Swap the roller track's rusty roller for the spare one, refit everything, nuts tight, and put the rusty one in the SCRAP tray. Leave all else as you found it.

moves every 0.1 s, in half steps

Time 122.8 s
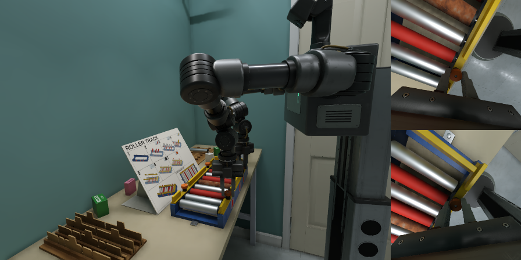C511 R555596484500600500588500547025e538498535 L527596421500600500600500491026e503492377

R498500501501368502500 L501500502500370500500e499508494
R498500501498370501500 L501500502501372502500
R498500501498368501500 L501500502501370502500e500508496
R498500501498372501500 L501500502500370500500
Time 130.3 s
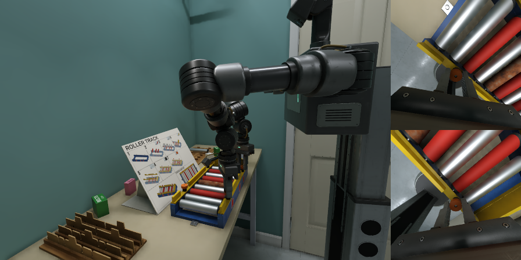C511 R555596484500600500428500570026e538496533 L527596421500600500479500598027e503496374

R497500499498370501500e499488494 L501500502500370500500e499506494
R497500499498372501500 L501500502502372499500
R497500499498370501500 L501500502502370499500
R497500499498370501500 L501500502500370500500e501508497
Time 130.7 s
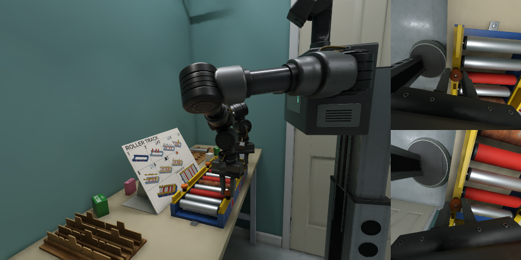C511 R555596484500600500401500488026e537494532 L527596421500600500411500545027e504498373

R497500499498370501500 L501500502500370500500
R498500501499372503500e499490494 L501500502500372500500
R498500501499370503500 L499500503500370500500
R498500501500370500500 L499500503500370500500e500506496
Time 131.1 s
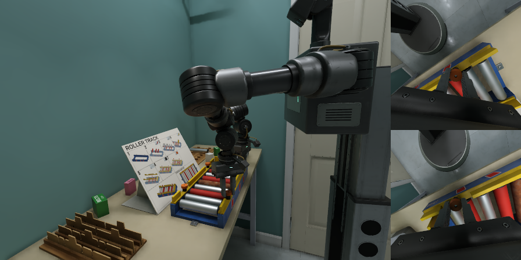C511 R555596484500600500447500415026e537493532 L527596421500600500409500459027e504499372

R500500500500374500500 L499500503500374500500
R500500500500410500500 L499500503500410500500
R500500500500458500500 L499500503501458502500
hold
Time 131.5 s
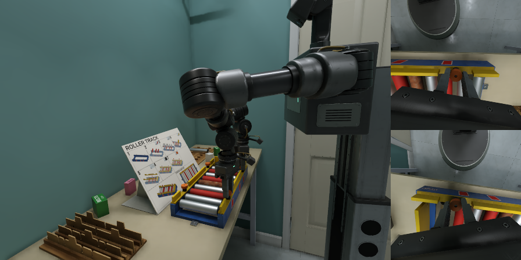C511 R555596484500600500496500400026e537492531 L527596421500600500441500419027e504501371

L498500501500498500500
R498500501500500500500 L498500501500500500500
hold
hold
R500500500500500500510 L499500503500500500510
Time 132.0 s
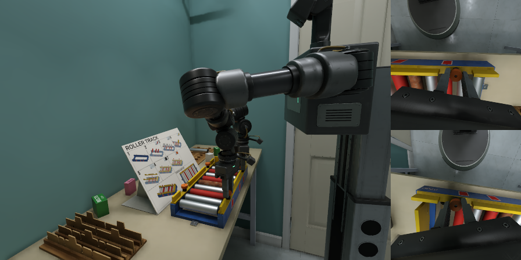C511 R555596484500600500496500400026e537492531 L527596421500600500442500419027e504501371

L499500503500500500509
hold
L500500500
R500500500500516500500 L502500499500518500500
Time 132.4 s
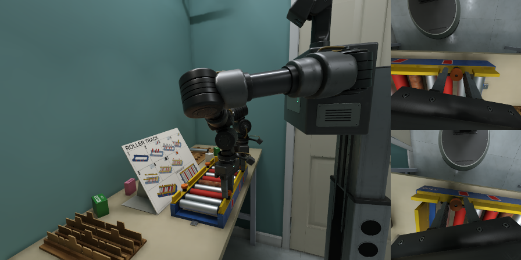C511 R555596484500600500495500400036e537492531 L527596421500600500441500419037e504501371

R500500500500558500500e499498498 L502500499500560500500e498492501
R500500500500598500500 L500500500500598500500
R500500500500616500500 L500498500500616500500
R500500500500620500500 L500500500500620500500e498488505
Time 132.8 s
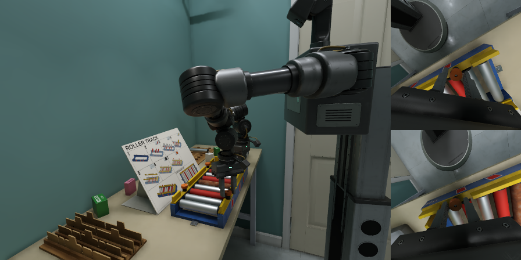C511 R555596484500600500435500424036e537492532 L527596421500600500404500473036e504500372

R500500500500620500500 L500500500500620500500
R500500500500620500500 L500500500500618500500
R502500499500620500500e500502500 L502500499500620500500
R500500500500620500500 L500500500500620500500
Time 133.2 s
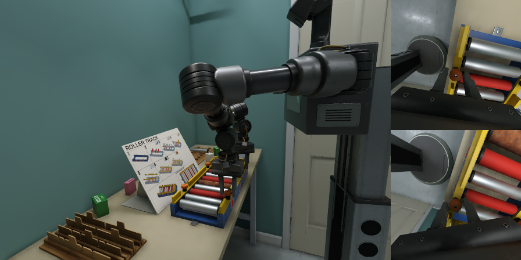C511 R555596484500600500400500496036e537494532 L527596421500600500415500552036e504498373

R500500500500620500500 L500500500500620500500e498490505
R500500500500620500500 L500500500500620500500
R501500502502620499500 L500498500501620502500
R501500502500620500500 L500498500500620500500e498488505
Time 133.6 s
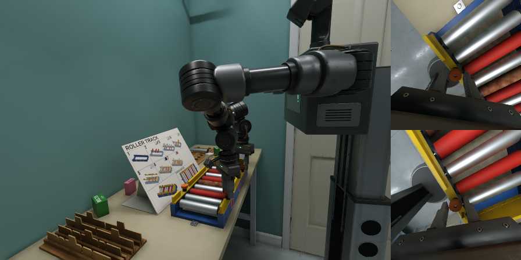C511 R555596484500600500430500571036e537495533 L527596421500600500481500598036e504496374

R502500499500620500500 L500500500500620500500
R500498500500620500500e500502504 L500500500500618500500
R500498500500620500500 L502500499500620500500
R500500500500618500500 L500500500500618500500e498490504
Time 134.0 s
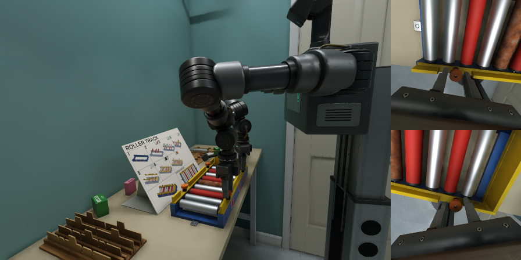C511 R555596484500600500505500600036e538496534 L527596421500600500559500581036e503494375

R502502499500620500500 L500500500500620500500
R500500500500620500500e500502500 L500498500500620500500e498486508
R500500500500618500500 L500498500500618500500
R500500500499618498500 L500500500500618500500
